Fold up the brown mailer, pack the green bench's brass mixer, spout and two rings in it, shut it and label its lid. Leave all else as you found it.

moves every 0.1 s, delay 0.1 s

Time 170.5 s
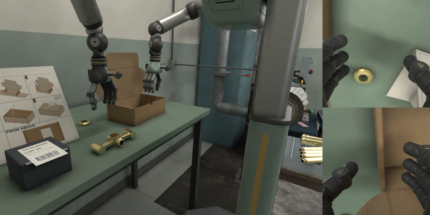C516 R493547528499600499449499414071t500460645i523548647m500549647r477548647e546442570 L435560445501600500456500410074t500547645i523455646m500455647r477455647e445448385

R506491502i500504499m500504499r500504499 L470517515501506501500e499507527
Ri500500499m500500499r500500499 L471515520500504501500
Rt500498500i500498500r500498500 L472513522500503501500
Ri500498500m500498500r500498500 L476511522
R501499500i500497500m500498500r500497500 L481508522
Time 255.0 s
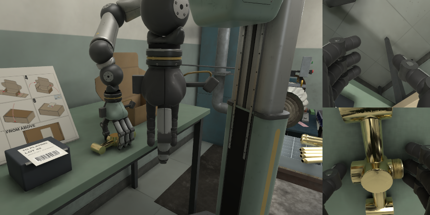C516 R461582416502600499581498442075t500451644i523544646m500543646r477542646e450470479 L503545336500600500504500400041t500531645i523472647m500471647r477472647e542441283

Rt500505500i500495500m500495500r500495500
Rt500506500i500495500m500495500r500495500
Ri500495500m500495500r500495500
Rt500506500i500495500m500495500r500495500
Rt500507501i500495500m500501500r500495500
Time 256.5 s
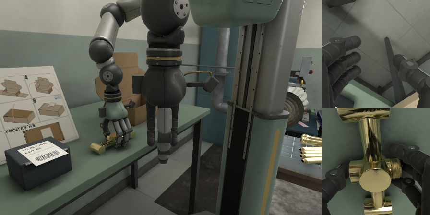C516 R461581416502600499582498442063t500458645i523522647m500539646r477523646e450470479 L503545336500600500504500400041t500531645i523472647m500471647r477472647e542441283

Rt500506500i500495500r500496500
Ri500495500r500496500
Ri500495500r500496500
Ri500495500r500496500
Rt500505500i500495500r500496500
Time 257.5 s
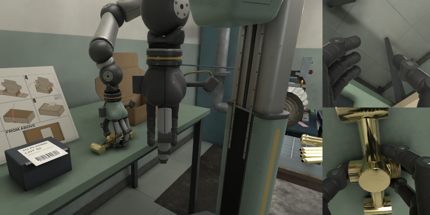C516 R462581416502600499582497442062t500459645i523514646m500539646r477514647e450470479 L504545336500600500504500400041t500531645i523472647m500471647r477472647e542441283

Rt500527494i500486495m500487498r500490495
Rt500529493i500486494m500487498r500488495
Rt500529493i500485494r500488495
Rm500487498r500487495
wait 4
R503495500
R502488500
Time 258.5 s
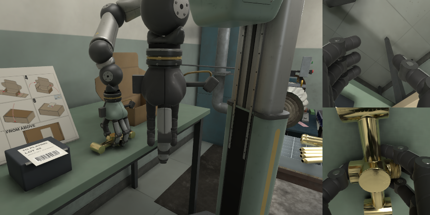C516 R462581416502600499582498442056t500461644i523512646m500535646r477513646e450470479 L503545336500600500504500400041t500531645i523472647m500471647r477472647e542441283

R500479500
R500476501
R501481501
hold
hold
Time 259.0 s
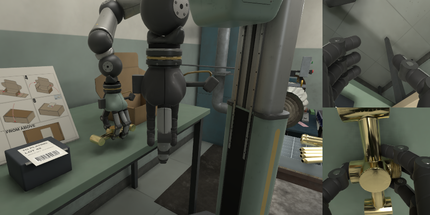C516 R462573416503600498582497442056t500462644i523512647m500535646r477513646e448466481 L503545336500600500504500400041t500531645i523472647m500471647r477472647e542441283

hold
hold
R501481504e496488503
R501465508e494479510
R500462513i500484493r500487495e495478516
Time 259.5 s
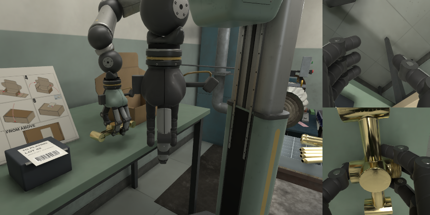C516 R462566417503600498582496442056t500462644i523512647m500535646r477513646e447461483 L503545336500600500504500400041t500531645i523472647m500471647r477472647e542441283

R501469519e497481520
R501476529500499500500e500483528
R502483538e505488536
R503489544500498500500e509490542
R503491547e512488545
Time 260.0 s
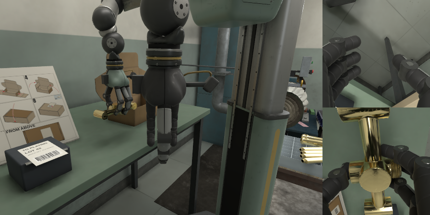C516 R462555434503600498583497444056t500462644i523512647m500536646r477513646e448453501 L503545336500600500504500400041t500531645i523472647m500471647r477472647e542441283

R504493548500498500500
R504493548500498500500
R505494547500498500500
R506495545
R509497545500499500500
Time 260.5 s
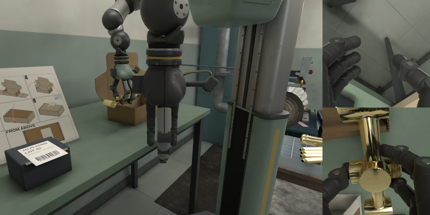C516 R463553460503600498584496446056t500462644i523512647m500536646r477513646e459448527 L503545336500600500504500400041t500531645i523472647m500471647r477472647e542441283

R511499543500498500500
R512500542
R512500542501499500500
R512500542501499500500
R512502539500499500500
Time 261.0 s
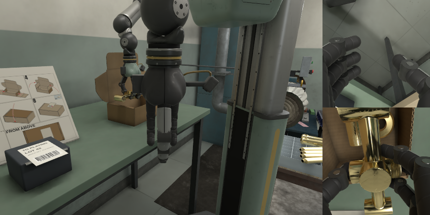C516 R468554484503600498586496449056t500462644i523512647m500536646r477513646e478445548 L503545336500600500504500400041t500531645i523472647m500471647r477472647e542441283

R510509530500499500500
R506517519
R503525509
R501529502e487508491
R501526499
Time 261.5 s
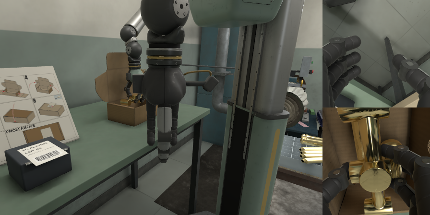C516 R470565493504600498586496449056t500462644i523512647m500536646r477513646e483446551 L503545336500600500504500400041t500531645i523472647m500471647r477472647e542441283

R500520499
R502515500i500483492
R502510501
R502505500
hold
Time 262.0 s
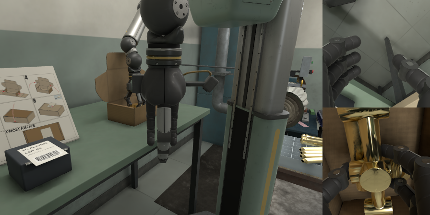C516 R470574493503600498586496450056t500462644i523512647m500535646r477513646e480449548 L503545336500600500504500400041t500531645i523472647m500471647r477472647e542441283

hold
R501498500
hold
R501499500
R501500500
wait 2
R501501500t500514498i500491497m500493499r500494498
Rt500501500i500499500m500500501r500499500
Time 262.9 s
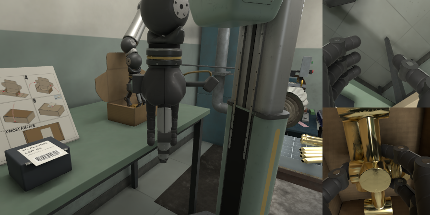C516 R470574493503600498586496450056t500461644i523512647m500535646r477513646e480450548 L503545336500600500504500400041t500531645i523472647m500471647r477472647e542441283

R501501500t500499500i500501500m500501500r500501500
hold
Ri500501499m500502500r500502500
Rt500501500i500501500
Rt500497500i500506500m500507501r500507501
Rt500492500i500512500m500512501r500516501
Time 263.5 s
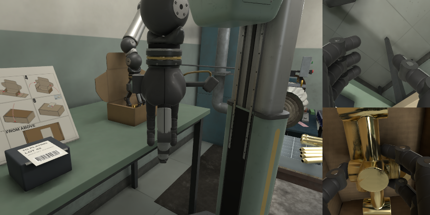C516 R470574493503600498586496449061t500458645i523515647m500537646r477515645e480450548 L503545336500600500504500400041t500531645i523472647m500471647r477472647e542441283

Rt500488500i500518500m500517500r500520501
Ri500519500m500518500r500529500
Rt500495500i500517500m500509499r500531499
Rt500499500i500513500m500500499r500516500
Rt500502500m500494500
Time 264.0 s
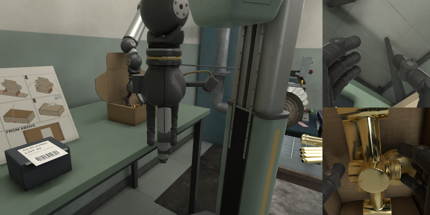C516 R470575493503600498586496449089t500448645i523539647m500554646r477545646e480450548 L503545336500600500504500400041t500531645i523472647m500471647r477472647e542441283

R501499500t500503501m500494501
R501498500t500504501m500495501
Rt500504500m500496500
R500498500i500501500m500497500r500502501
R500497500t500503500m500497500r500501501
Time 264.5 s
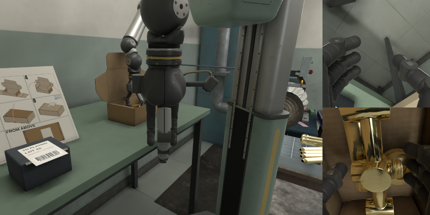C516 R470574493503600498586496449077t500452645i523543647m500547646r477547646e480449548 L503545336500600500504500400041t500531645i523472647m500471647r477472647e542441283

Rt500503500r500499500
R500498501t500502500m500497500r500497500
Rr500497500
Rr500497500
R500493500
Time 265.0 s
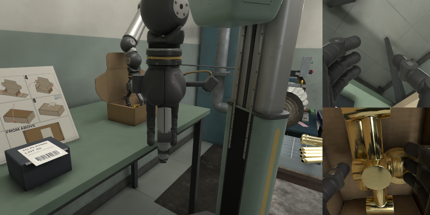C516 R470573494503600498586496449072t500454645i523543647m500544647r477545647e480449548 L503545336500600500504500400041t500531645i523472647m500471647r477472647e542441283

R501483500
R502472499
R503464499
R507460496
R515460490
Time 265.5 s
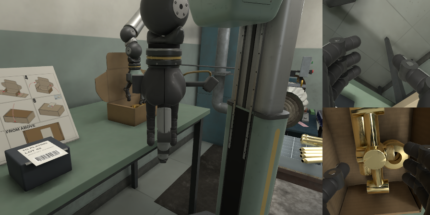C516 R471558493503600498586497449072t500454645i523543647m500544647r477544647e487443553 L503545336500600500504500400041t500531645i523472647m500471647r477472647e542441283

R516470490
R509486495
hold
hold
hold
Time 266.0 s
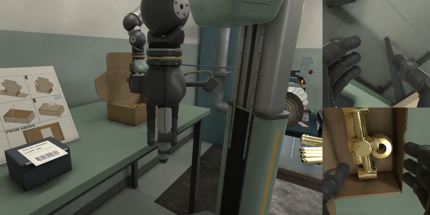C516 R475550491503600498586496449072t500454645i523543647m500544647r477544647e488442554 L503545336500600500504500400041t500531645i523472647m500471647r477472647e542441283

hold
R502499500
R502499499
hold
R501499499
hold
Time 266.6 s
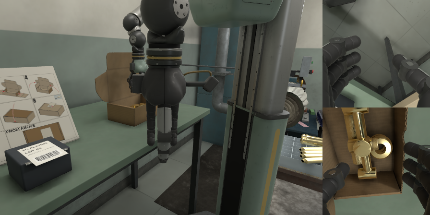C516 R475550490503600498586496449072t500454645i523543647m500544647r477544647e488442554 L503545336500600500504500400041t500531645i523472647m500471647r477472647e542441283

hold
hold
B498501494
B496503483
B493505470
B490508458
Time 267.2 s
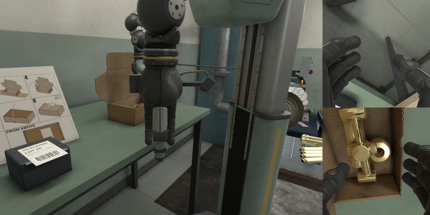C516 R480550494503600498584496445072t500454645i523543647m500544647r477544647e497442557 L501545339500600500499500400041t500531645i523472647m500471647r477472647e537441283

B487510449
B485511441
B483512433
B482513428
B482514425
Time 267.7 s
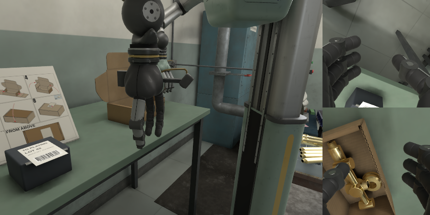C516 R508550508503600497569496427072t500454645i523543647m500544647r477544647e538442566 L492545352500600500476500403041t500531645i523472647m500471647r477472647e514441290

B482515423
B482515425
B483514428
B484512433
B485511440
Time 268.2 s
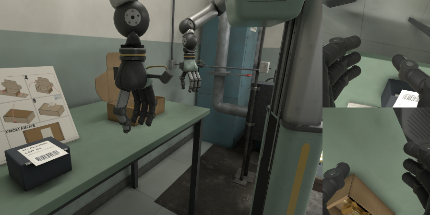C516 R543550516502600497546496411072t500454645i523543647m500544647r477544647e589442563 L485545370500600500450500413041t500531645i523472647m500471647r477472647e488441305

B487509449
B490507459
B493505470
B496503483
hold
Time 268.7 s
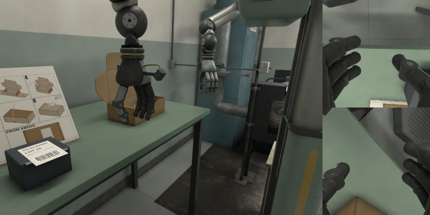C516 R562550516501600497533496406072t500454645i523543647m500544647r477544647e613442556 L484545380500600500439500421041t500531645i523472647m500471647r477472647e478441315

hold
hold
hold
hold
R482488498501495502500t500502500i500498500m500498500r500498500 L490496520503517502500t500502500i500498500m500498500r500497500
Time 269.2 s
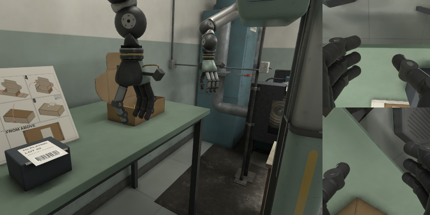C516 R562550516501600497533496406072t500454645i523543647m500544647r477544647e613442556 L483545380500600500439500421041t500531645i523472647m500471647r477472647e478441315

R461478497503490504500t500506500i500494500m500494500r500494500 L478493541505533503500t500505500i500494500m500494500r500494500
R452474497504488504500t500509500i500491500m500491500r500491500 L473492549505539504500t500509500i500491500m500491500r500491500
R452475497503488504500t500511500i500489500m500489500r500489500 L473493549505539505500e485493532
R454474496503487504500t500512500i500488500m500488500r500488500 L474492549505540506500i500495500r500495500e487493534
R456473496504488504500t500512500i500489500m500488500r500488500 L476491547505540508500e489493531
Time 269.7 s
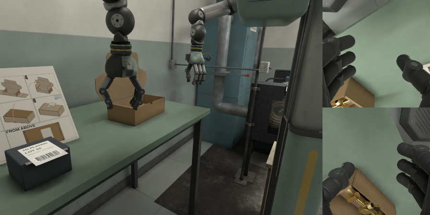C516 R537537514494600501552504415050t500465645i523532647m500532647r477532647e594440558 L468542405495599510402498479058t500538645i523463647m500463647r477463647e469438331

R456473496504488504500t500505500i500495500m500495500r500495500e456485499 L477491547505539509500e492493530
R455474496504488503500t500505500i500496500m500495500r500496500e455475496 L476492547504539509500e491494532
R454474497505488503500t500503499i500498499m500499499e456471493 L474492547504538510500e493493533
R455474496505488503500t500509498i500495499m500496499r500495499e461470491 L474492547504537511500
R454473496505488504500t500503500i500499500m500499500r500499500e462473487 L473490546503537512500
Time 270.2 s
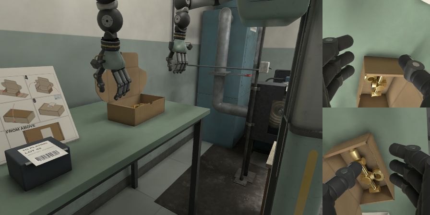C516 R512523511486599507570515430034t500473645i523524646m500525646r477524647e571428554 L453537432489597522415479549059t500539645i523462647m500463647r477462647e465434349

R456474496505488503500t500504499i500498500m500498500r500498499e468480488 L471488541503533512500
R455474496505488503500t500499501i500501501m500500501r500501501e467476484 L465484535504527511500
R455474497505489503500i500501500r500501500e469474482 L461483527505520510500
R453474498504491503500i500501500e470479481 L456479523506515510500
R453477500503493502500 L454479519506512509500
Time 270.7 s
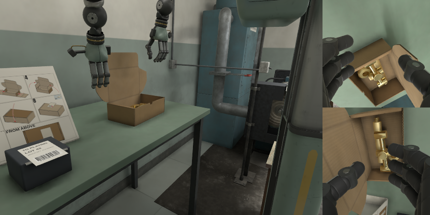C516 R486509510479597512582524448031t500475645i523524647m500524647r477524647e554415545 L432529450483592534452462579059t500539645i523462647m500463647r477462647e464430360

R453478503502496501500 L454478519505511509500
R453479506 L457479518505511509500
R453480508 L474486512504507506500
R456482507 L492495503
R473487503
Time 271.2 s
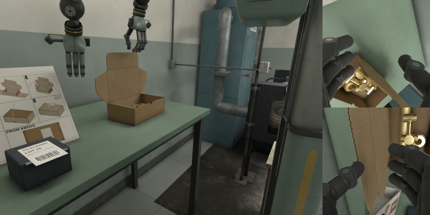C516 R460498512478597512584525451032t500475645i523524647m500524647r477524646e540411534 L414521457478588543469452582059t500539645i523462647m500463647r477462647e464428364

R494495500
hold
hold
hold
hold
